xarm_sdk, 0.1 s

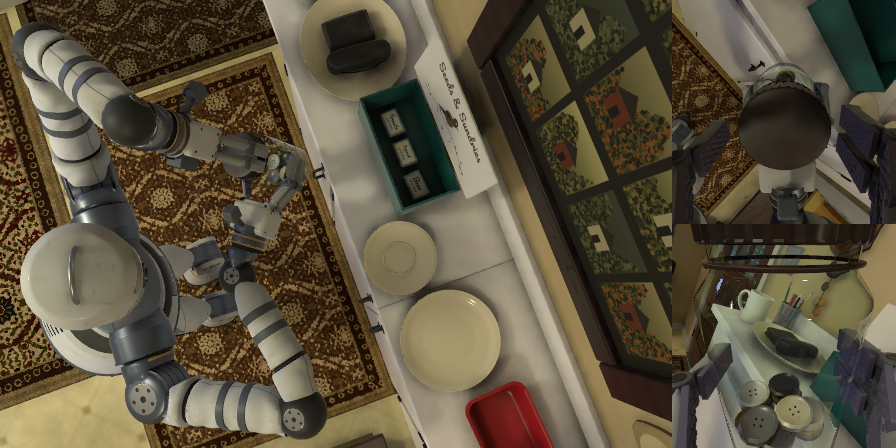R 396 117 114, 60 80 2, 71 -54 45, 89. L 342 125 208, 45 -14 -88, 69 -57 44, 93. Camera 428 -145 1134, 3 10 -99, 94 -34 0
right.set_servo_cartesian([395.8, 116.6, 113.7, 87.5, -63.3, 145.4])
right.set_gripper_position(632)
left.set_servo_cartesian([341.7, 125.3, 208.2, 153.4, -9.3, 55.1])
left.set_gripper_position(659)

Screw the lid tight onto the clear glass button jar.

right.set_servo_cartesian([395.7, 116.6, 114.5, 87.4, -63.3, 145.5])
right.set_gripper_position(561)
left.set_servo_cartesian([347.3, 123.2, 196.2, 153.2, -9.2, 55.0])
